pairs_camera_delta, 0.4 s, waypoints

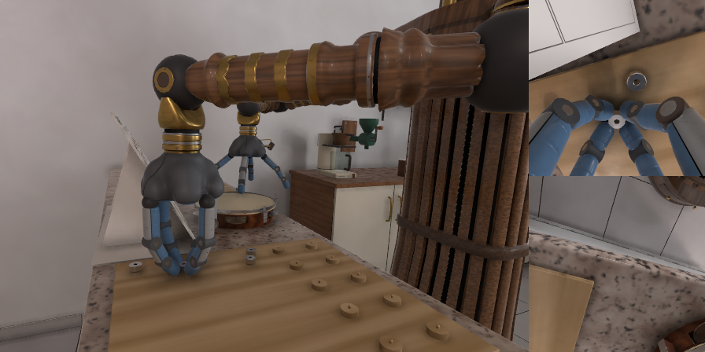R -62 39 1080, -4 99 12, -6 12 -99, 195, tips 0 -137 159, 138 0 162, 0 138 161, -138 0 162. L -134 139 515, -3 99 16, 62 -11 78, 17, tips 0 18 180, 18 0 180, 0 -18 180, -18 0 180. Base. Camera 1121, 3 -99 -16

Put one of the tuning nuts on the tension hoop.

R: position x=+0 y=+3 z=+2 rotation rx=+2.1 ry=+0.2 rz=-0.2 thumb thumb_x=+0 thumb_y=-1 thumb_z=+0 index index_x=+0 index_y=+0 index_z=+0 middle middle_x=-1 middle_y=-3 middle_z=+2 ring ring_x=-1 ring_y=+0 ring_z=+0 | L: position x=+2 y=-14 z=-2 rotation rx=+0.1 ry=-1.0 rz=-0.2 grip=-17 thumb thumb_x=+0 thumb_y=-6 thumb_z=-5 index index_x=-10 index_y=+0 index_z=-6 middle middle_x=+0 middle_y=+10 middle_z=-6 ring ring_x=+11 ring_y=+0 ring_z=-7 | base forward=+0 left=+0 turn_left=+0.0
